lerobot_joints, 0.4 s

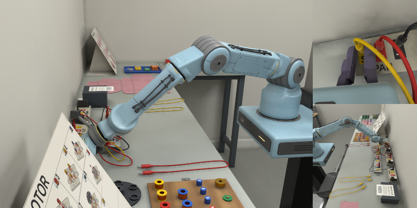R joints -28 71 -19 63 -129 10 -29, 843 212 43, 84 0 -55, 0 -100 0, 15. Torso joints 529. Base. Camera 711 1104 511, -14 -93 -33, -99 14 2
{"j1.pos": -27.6, "j2.pos": 71.4, "j3.pos": -18.8, "j4.pos": 63.1, "j5.pos": -128.9, "j6.pos": 10.1, "j7.pos": -28.9, "grip.pos": 21, "t1.pos": 528.7, "forward.pos": 0.0, "left.pos": 0.0, "turn_left.pos": 0.0}

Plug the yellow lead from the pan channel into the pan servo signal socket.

{"j1.pos": -27.4, "j2.pos": 70.6, "j3.pos": -17.9, "j4.pos": 64.3, "j5.pos": -129.9, "j6.pos": 10.7, "j7.pos": -28.9, "grip.pos": 35, "t1.pos": 528.7, "forward.pos": 0.0, "left.pos": 0.1, "turn_left.pos": 0.0}
